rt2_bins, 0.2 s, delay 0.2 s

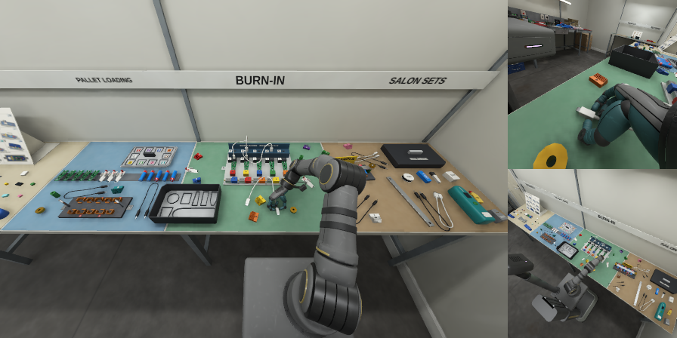R 392 52 -1, -54 -8 -84, -14 99 0, 11, tips 14 22 90, 14 55 92, 6 37 62. Base. Head 0 48. Camera 19 159 698, 67 0 -74, 0 -100 0

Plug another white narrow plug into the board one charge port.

0 128 128 128 128 128 128 243 128 128 128 128 126 128 128 128 128 128 128 128 128 128
